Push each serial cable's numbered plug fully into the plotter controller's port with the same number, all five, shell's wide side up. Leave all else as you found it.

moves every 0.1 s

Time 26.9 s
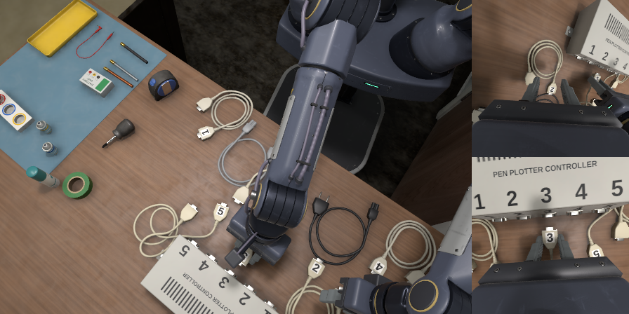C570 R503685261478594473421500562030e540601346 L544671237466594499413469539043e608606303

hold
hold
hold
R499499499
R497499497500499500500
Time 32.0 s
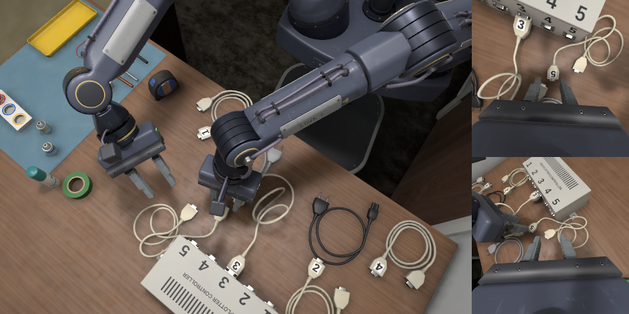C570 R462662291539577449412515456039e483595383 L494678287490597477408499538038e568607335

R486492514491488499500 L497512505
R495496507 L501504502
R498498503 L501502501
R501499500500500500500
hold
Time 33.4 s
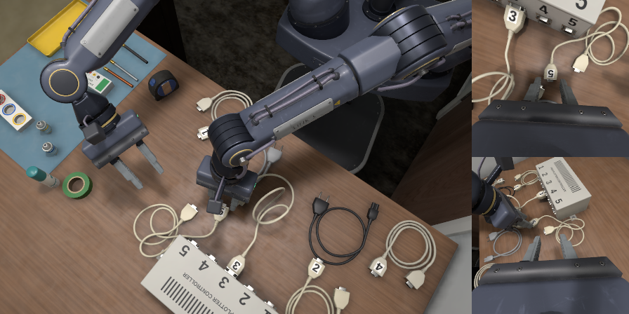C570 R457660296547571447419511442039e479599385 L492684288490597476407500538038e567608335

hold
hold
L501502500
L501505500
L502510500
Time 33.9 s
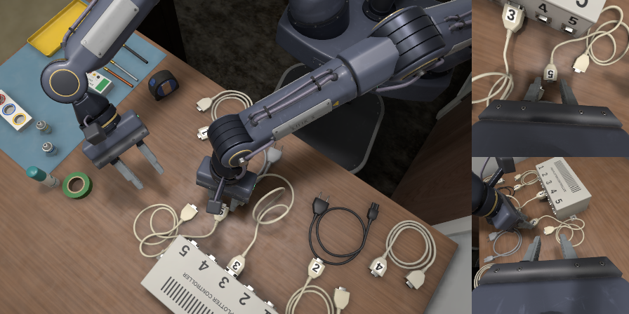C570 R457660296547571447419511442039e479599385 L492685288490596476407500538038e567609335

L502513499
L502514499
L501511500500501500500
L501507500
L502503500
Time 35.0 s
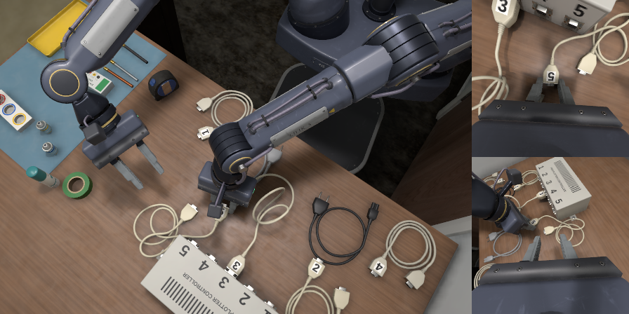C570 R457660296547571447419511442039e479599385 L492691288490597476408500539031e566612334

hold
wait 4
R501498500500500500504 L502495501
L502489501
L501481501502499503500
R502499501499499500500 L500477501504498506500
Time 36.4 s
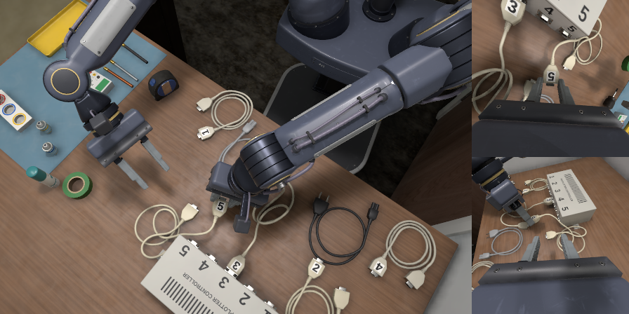C570 R460659296553563444426502433043e476600388 L491678289466594495409469527030e581600324

R517495504474484499500 L499483503522494522500
R517494504473485500500 L500482503523494521500
R517494505472486501500 L501481503524495520500
R518494505472488501500 L501480503525497519500
R517494505471489501500 L501479502526498519500
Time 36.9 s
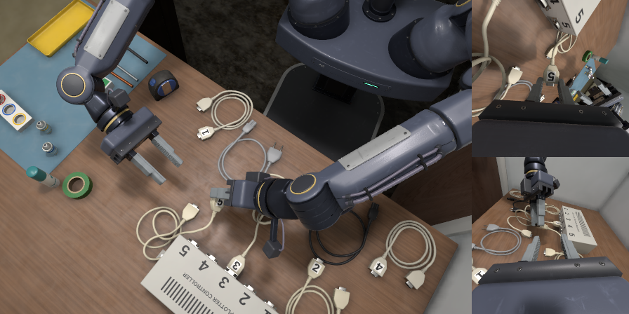C570 R468657298569536437446467422043e469608395 L491670290435572524425434498030e597605309

R516494504472491501500 L501479502526498518500
R516495503473492501500 L502479502526499517500
R518496500478494500500e495518500 L503479503527501516500
R519497495484496500500 L503478502527502516500
R520498491492499500500 L503479501526503514500
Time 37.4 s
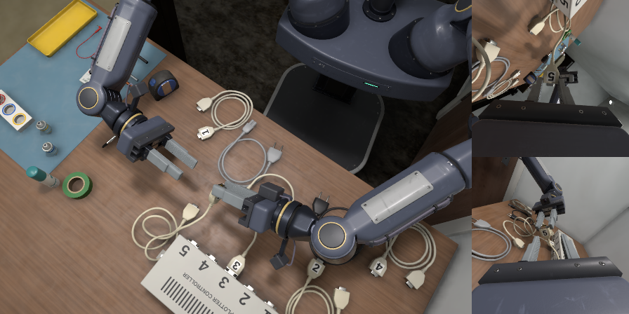C570 R477655298578507437457433439043e466617397 L491658291418529550449425459030e605621300

R519500489497500500500 L504482501524503512500
R514500491 L504486502518503509500
R509500494 L503490501511502507500
R506499497 L502494501505501504500
L501497501503501502500
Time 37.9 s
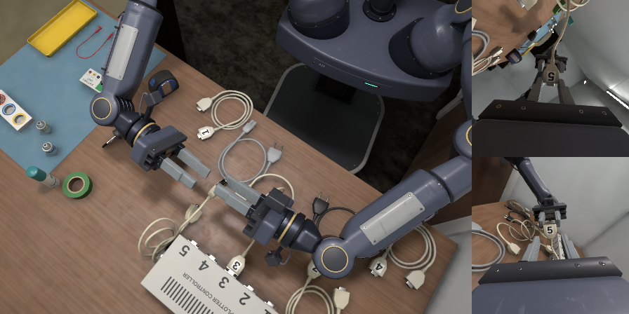C570 R483655294578506437457432441043e466618396 L492652291418502557457432441030e605632298

hold
hold
hold
hold
hold
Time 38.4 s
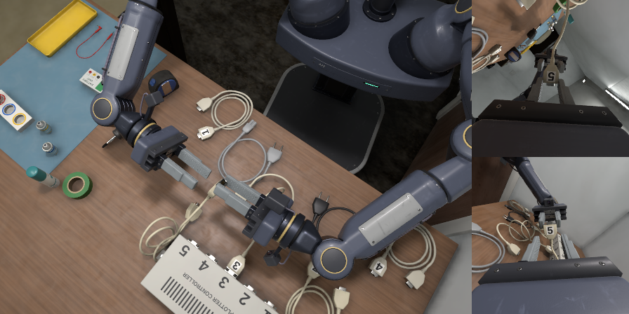C570 R483655294578506437457432441043e466618395 L492652291419501558457432440030e604632299

hold
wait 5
R503499499
R507500496
R512500492
R515500489
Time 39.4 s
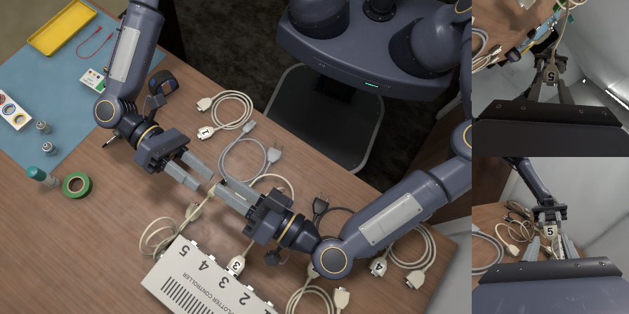C570 R485656292578506437457432441043e467618394 L492652291419501558457432440030e604632299

R515500489499500500500
R513500491
R509499495
R506499498
hold
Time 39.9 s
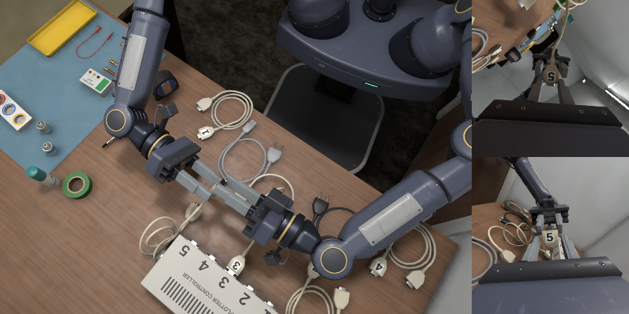C570 R490656288578505437457431441043e467619392 L492652291419501558457432440030e604632299

hold
R501499500500500500478
hold
hold
hold
hold
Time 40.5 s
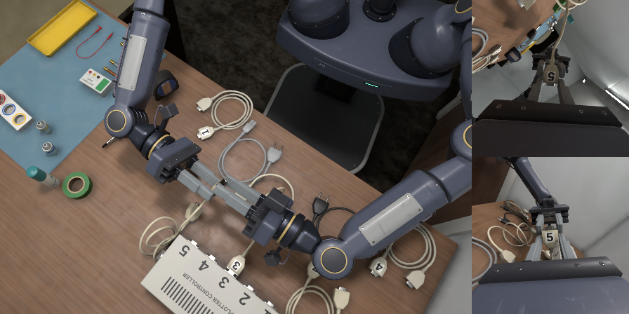C570 R490656288578505437457432441034e467619392 L492652291419501558457432440030e604632299

hold
hold
hold
L502499501500500500513
hold
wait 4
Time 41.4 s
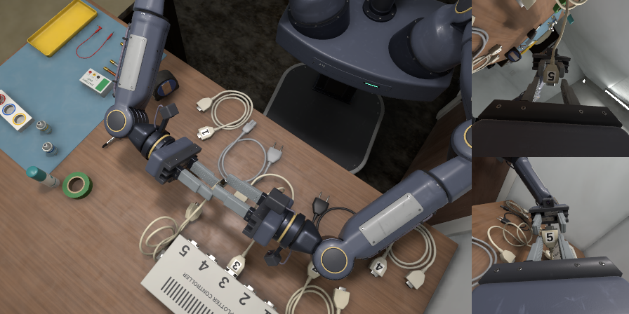C570 R490656288578505437457432441030e467619392 L492652291419501558457432440043e604632299

hold
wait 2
L504499498
R501499501501500500500 L508499496
R501500500504501500500 L515499491498499500500
R502502499509502500500 L520500487496499498500
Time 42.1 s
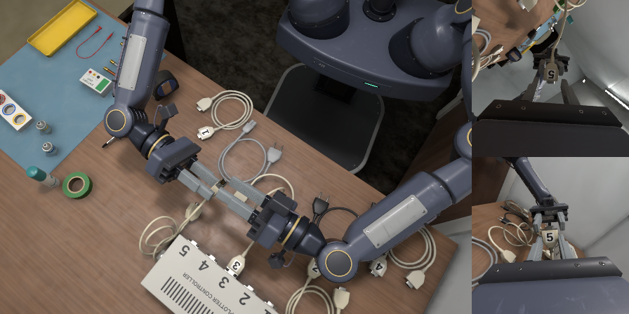C570 R490656288577506437456433440030e468618392 L495652289418502558457432441043e606632298

R502505497516504499500 L523503483491499495500
R501507496522506498500 L522506482486499493500
R500509496527508498500 L521508481480499490500
R501509496529509498500 L520510480476499487500e506476502
R501510496529511499500 L520510480474500486500e503474504
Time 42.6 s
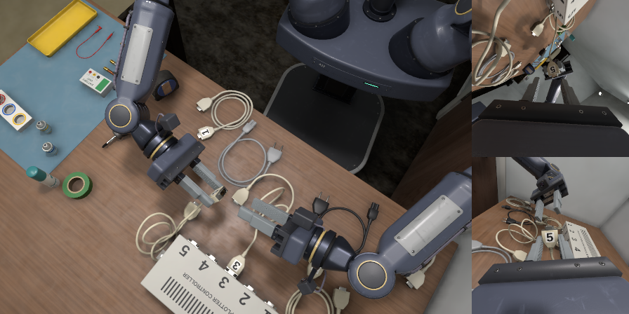C570 R490660286572525435448457426030e472608389 L504655280419524553450426456043e612622297

R501510496528512499500 L520510479474501486500
R500509496527514499500 L521507479475502485500
R499509497526515499500 L521506479476503485500
R499509497526516499500 L521505478476504484500
R499510497526518499500 L522506478476505483500
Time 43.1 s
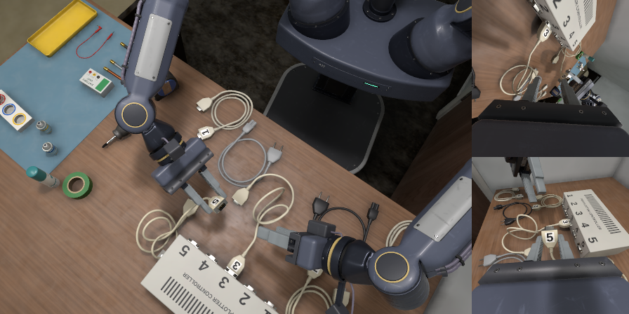C570 R489666283557556440428499431030e482596383 L515660268434567534428431495043e611609301

R499509497525519499500 L522506478477505483500
R499509497523520500500 L522508479478506483500
R499508497522521501500 L521509479480506483500
R499508497521523502500 L520511481482506483500
R499508498520523502500 L516510486487505487500
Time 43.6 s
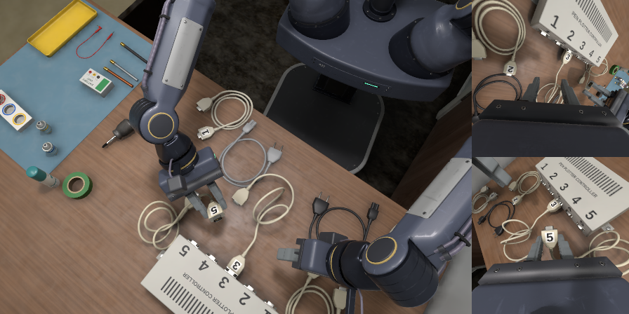C570 R488671281537579451409522465030e495588374 L526665256459591510413458525043e605602307

R499508498519524502500 L510507491491504491500
R499508498517525503500e534497476 L505503496
R499507498516526504500
R499507498516527505500 L502499501
R498507498514527506500
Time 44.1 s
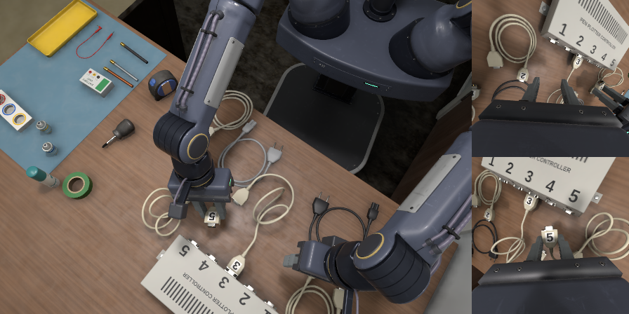C570 R487675280514593466403520515030e512586363 L528667254467594504411468531043e602602308

R498507498513527506500
R498507498511527507500
R497509498509524507500
R497511497507519506500
R496514496505512504500
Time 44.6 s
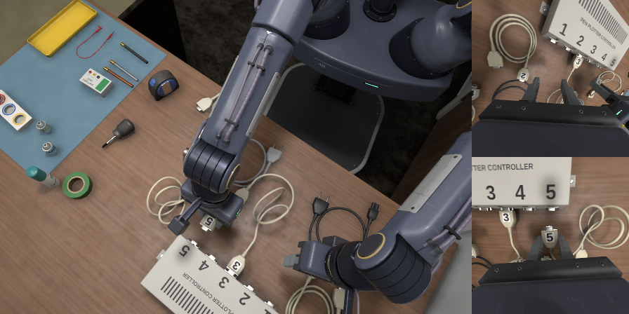C570 R486679278492598483418503556030e526593353 L528667254467594504411467531043e603602308

R495516495503507502500
R495513496
R497508498
R500504499
hold
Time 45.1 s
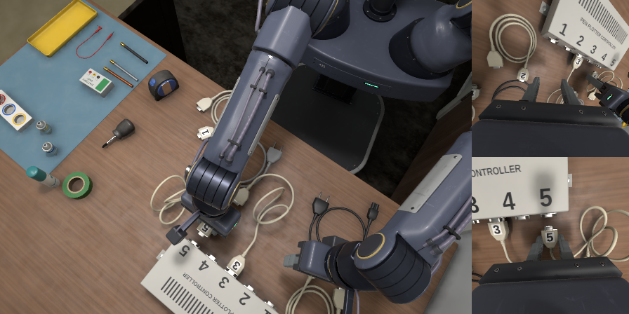C570 R484685276489598486421500562030e526599349 L528667254467594504411467531043e603602308

R500500501
hold
hold
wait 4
L499500502
hold
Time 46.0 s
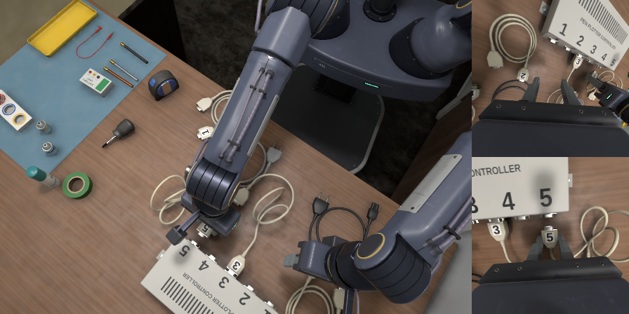C570 R484686276489598486421500561030e525599349 L528667254467594504411467531043e602602308

hold
R500499501
hold
hold
R499500500
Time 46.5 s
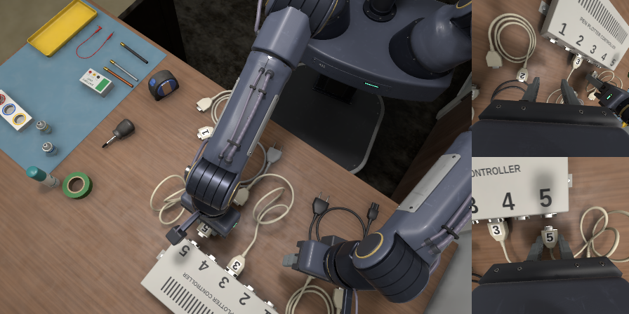C570 R484686276489598486421500561030e525599349 L528667254467594504411467531043e602602308

R497500498
R495500496500501500500
R495500495
R495499495
R497499496
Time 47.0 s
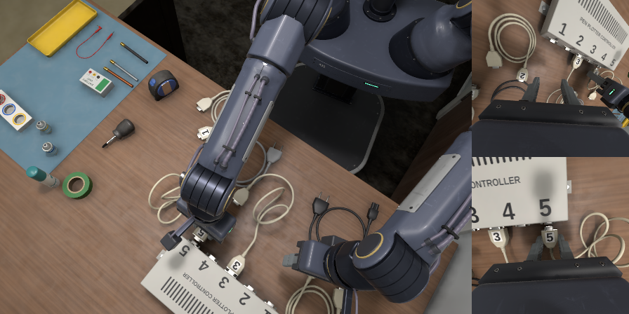C570 R482686274489598486422500562030e523603348 L528667254467594504411467531043e602602308

R498499498
R498500498
R497500498
R496500497499500501500
R495500495 L500500501
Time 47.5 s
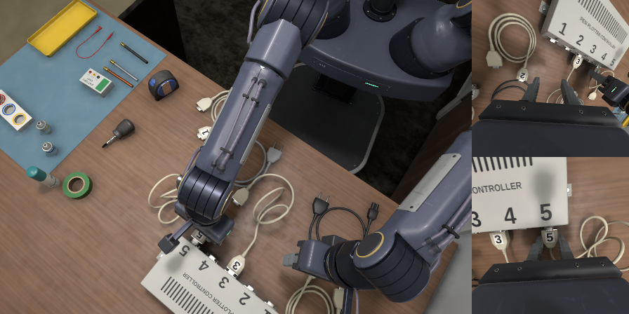C570 R481686273490599486422500562030e522605347 L528667254467594504411467531043e602602308

R494500494498501502500
R494500494
R495500495
R495500496
hold
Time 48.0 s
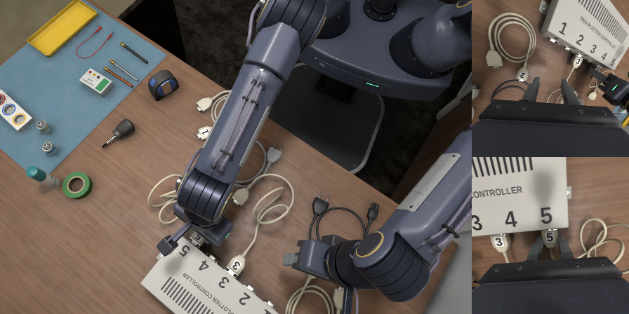C570 R480686272489598486422500563030e522607347 L528667254467594504411467531043e602603308

R498500499499500501500
R500500502499500500500
R501500503
R501500503500500500500 L501498502499500500500
L501498502
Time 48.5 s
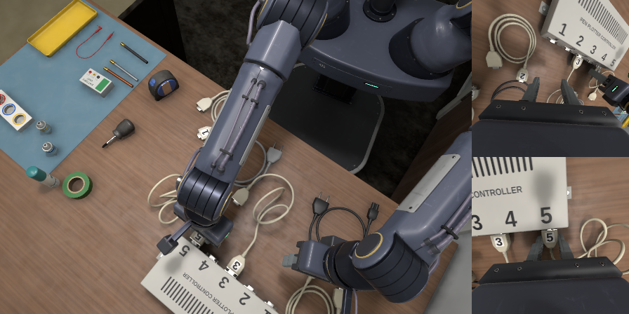C570 R480686272489598486422500563030e522605347 L528667254467594503411468531043e602602308

hold
R501499501500500500500
hold
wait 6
R501499501500500500510
R501499501500500500509
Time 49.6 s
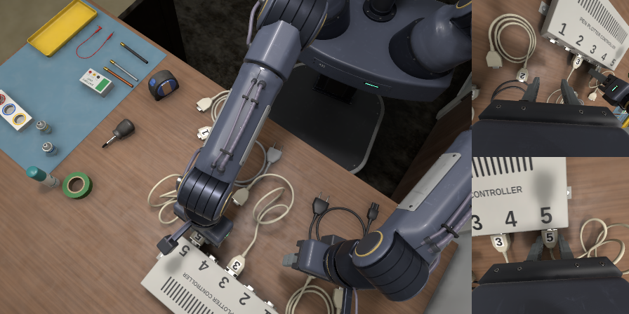C570 R480686272489598486422500563031e522605347 L528667254467594503411468531043e603602308

hold
hold
R500499501
hold
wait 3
R501495503 L504503502497501499500
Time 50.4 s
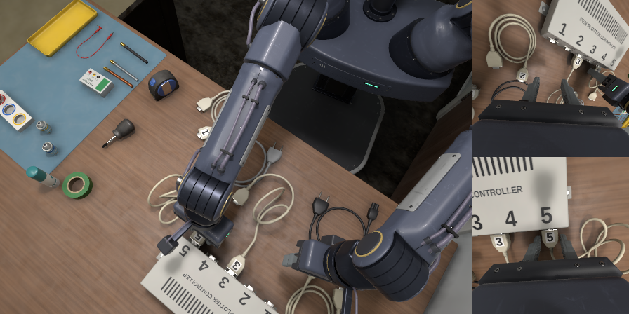C570 R480686272489598486422500563039e522605347 L528667254467594503411468531043e602602308

R502490505 L509507503493503499500
R505482506500499500500 L516512503487505497500
R509476506499496500500 L522516503482507496500
R516469506497491500500 L525521505478509494500
R524466506496486500500 L527522505478510493500
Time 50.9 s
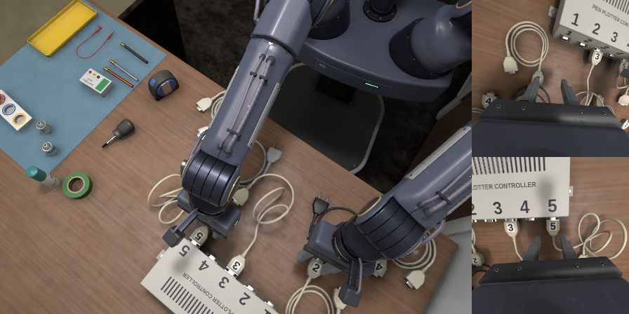C570 R484676274490598483418501558039e525596351 L536674255472594483413482546043e609590312

R530466505494481500500 L522520505482508494500
R533467504493479500500 L517519504486506495500
R526474504494482500500 L510514503491504497500
R519483503496488500500 L505509502496502498500
R509492501499494500500 L501504501
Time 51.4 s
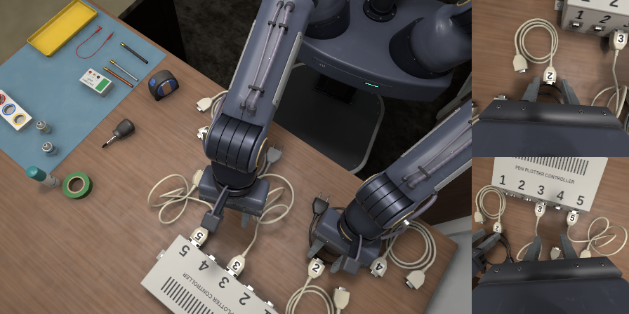C570 R497662276496596471405505531039e528581361 L543683256476591465418500557043e608584317

R504497501500498500500 L500502501
R500499501
hold
hold
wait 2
L501502500
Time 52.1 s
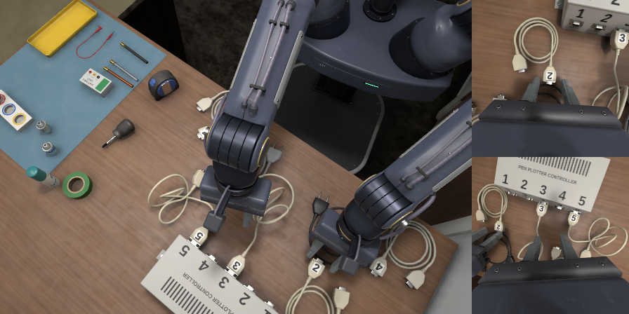C570 R498662276497596471404506529039e528581362 L543683256476591465417500557043e608585317

L501506500
L501511500499500500500
L500513500
L500513500
L500511499
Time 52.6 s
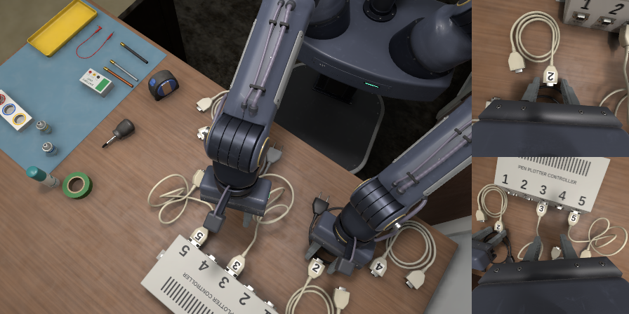C570 R498662276497596471404506529039e528581362 L543690256476590465418500557043e606587316

L501507500
L501503500
hold
hold
L500499501500500500478
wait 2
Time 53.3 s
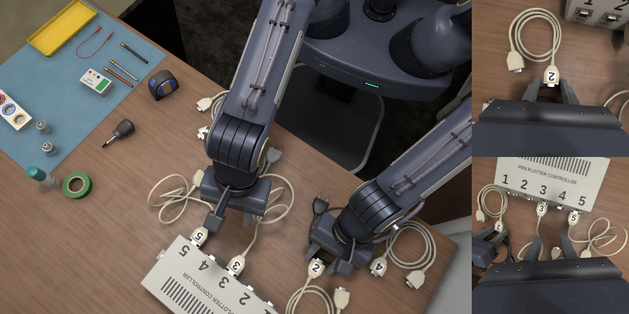C570 R498662276497596471404506529039e528581362 L544691256476591465417500556043e605588315

L500499501
hold
hold
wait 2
R501499501500500500504 L500495501
L500490501
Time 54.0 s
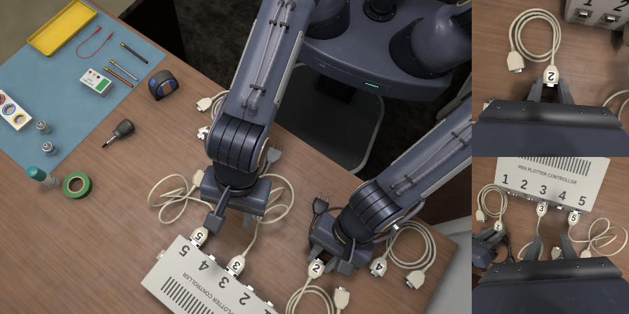C570 R498662276497596471404506529039e528581362 L543691256476591465417500556030e605588315

L501480501500502500500
L502471502500504499500
L503459504499507498500
L503448505499510497500
L503441507499513496500
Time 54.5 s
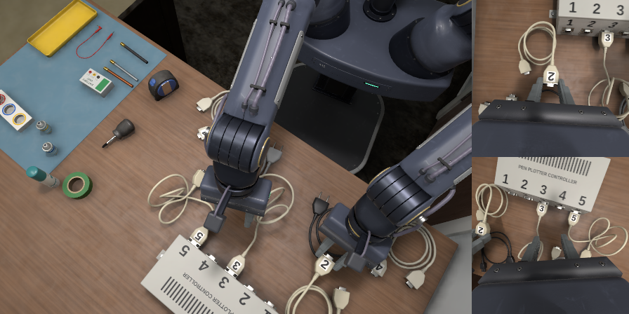C570 R498662276497596472404506529043e528581362 L544671257475591467425503566030e613581318

L503436507499517495500
L503434509499521494500
L504437509498524493500
L502445509498527493500
L501453508498529493500
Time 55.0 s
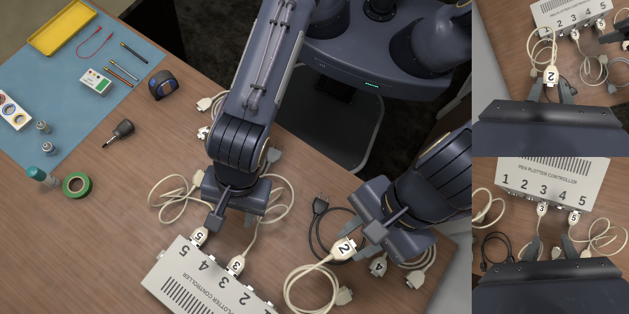C570 R498662276497596471404506529043e528581362 L546641261473593475458512590030e623574323

L499466506497530493500
L498476504497530494500
L497489503497530495500
L496499500497531496500
L495509498497531496500
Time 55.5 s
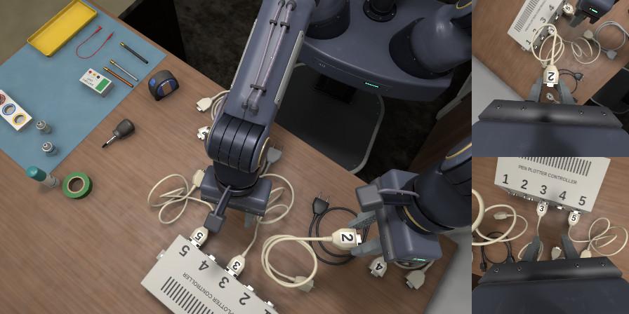C570 R498662276497596471404505529043e528581362 L544633262471595485512519597030e624576320

R501499501499499501500 L495516496496532496500
R505498501498496501500 L495524495496531497500
R511495500496492501500 L494529494496531499500
R521491499493485502500 L494534493496531499500e495528478
R530488498490479503500 L494537492496531499500
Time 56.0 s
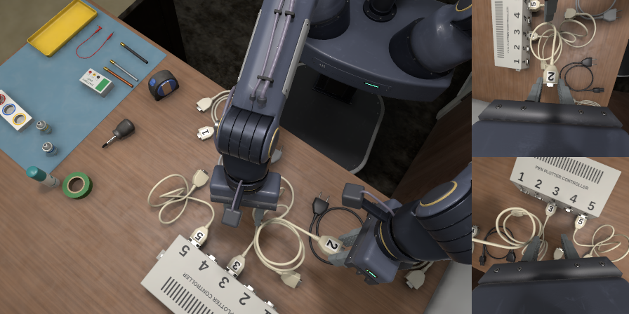C570 R502660275499594466402505517043e528577365 L542646259470595495558523578030e621587311

R536486497487476504500 L495535493496527500500
R539485497486474505500 L495532494497524501500
R540484497485474507500 L497522497498517501500
R538485497485475508500 L498513499499510500500
R538485497485477508500 L499505500499505500500
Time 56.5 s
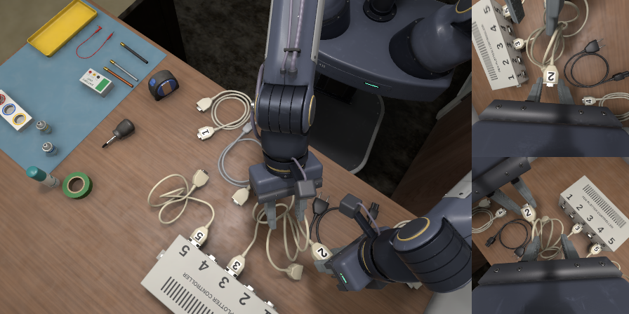C570 R521653273508584446404492473043e526570375 L540660256469595502582526551030e618598305

R536487497485479508500 L499503500
R529494494488484507500
R521501491491488505500
R513509488 L500499501499500500500
R507512488498498501500
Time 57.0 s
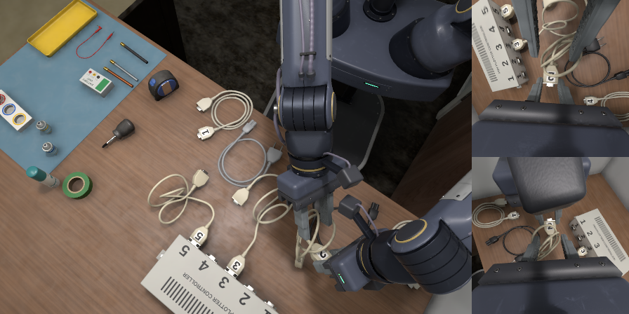C570 R535653268516574434416475452043e523570376 L539661256469595502583526549030e618598304

R504511490
R503507494500500500500
R501503497
hold
hold
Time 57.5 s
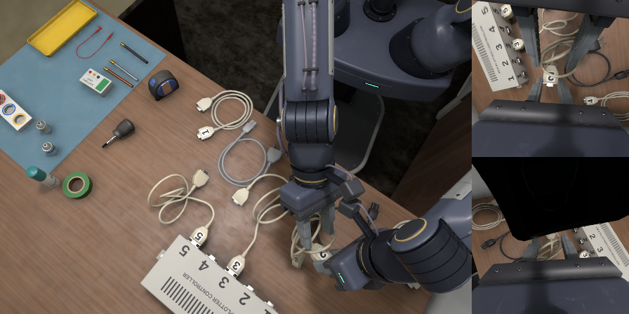C570 R536656265515574434416475452043e524573372 L539661256469595502583526549030e618598304

hold
hold
hold
hold
hold
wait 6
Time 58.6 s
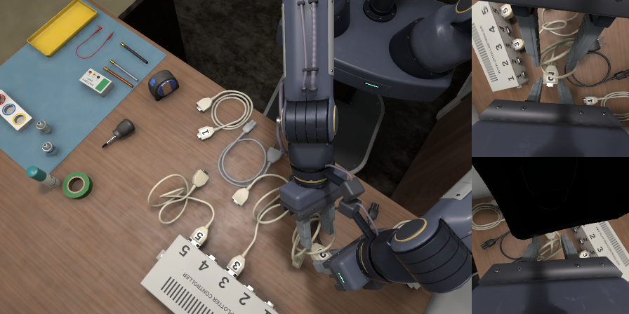C570 R536656265515574434416475452043e524573372 L539661256469595502583526549030e618598304

hold
hold
hold
hold
hold
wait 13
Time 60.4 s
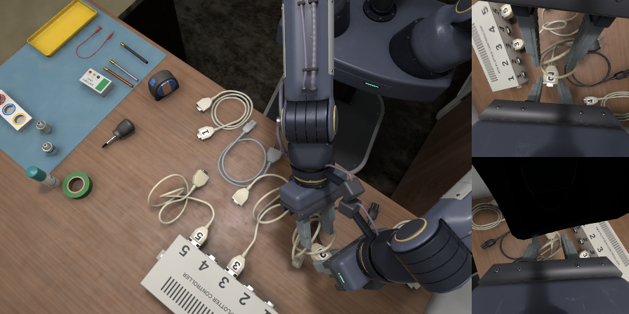C570 R536656265515574434416475452043e524573372 L539661256469595502583526549030e618598304

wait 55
R499498502
R499495504
R498490507
R498485509
R499481510
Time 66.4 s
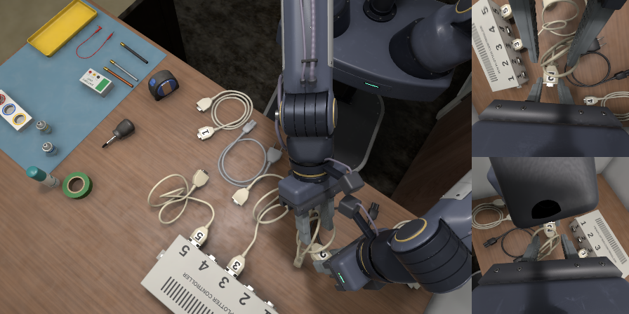C570 R535653267515574434416475452043e524571375 L539661256469595502583526549030e618598304

R500479510
R501484508
R501489505
R500494503
R500496502
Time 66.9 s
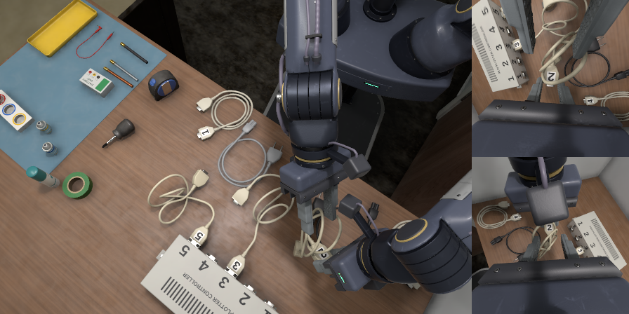C570 R535646270515574434416475452043e524567379 L539661256469595502583526549030e618598304

hold
R501498501
hold
hold
hold
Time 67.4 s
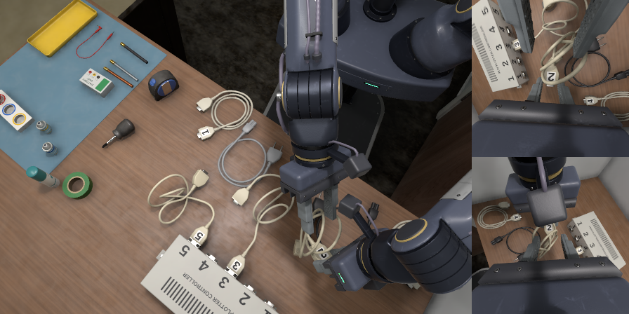C570 R535645270515574434416475452043e524567380 L539661256469595502583526549030e618598304

hold
R498501501
R494504501e498502497
R489508502
R484510502
R480510503
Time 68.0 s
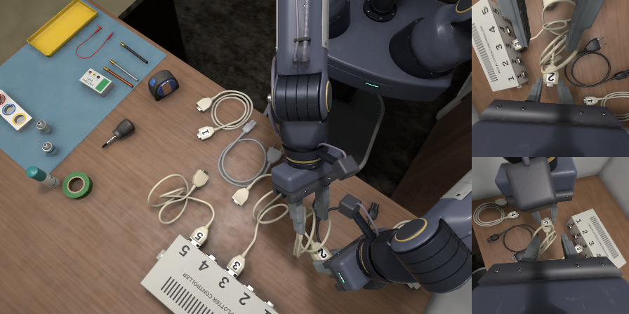C570 R531648270515574434416475452043e522568379 L539661256469595502583526549030e618598304

R477508504
R476504505
R475501504
R475499503
R475497502
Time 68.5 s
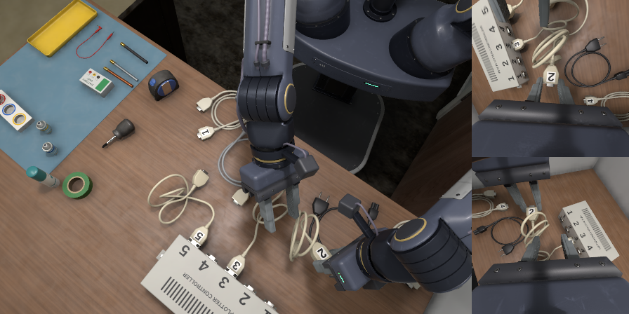C570 R518651272515574434416475452043e514571380 L539661256469595502583526549030e618598304

R477494500
R478491498
R481488497
R484487498
R488488498
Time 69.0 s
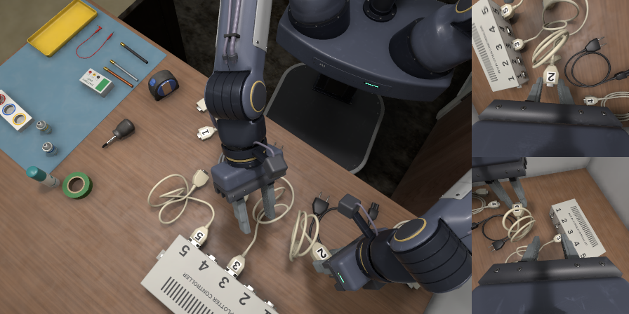C570 R508646271516574434416475452043e509572381 L539661256469595502583526549030e618598304

R492491499
hold
R499498500
hold
hold
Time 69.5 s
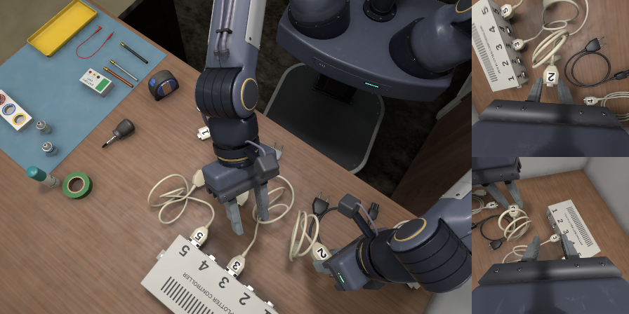C570 R505644270516574434416475452043e509572381 L539661256469595502583526549030e618598304

R505499502500500500464
R511499502
R519498503
R525498503
R530498503
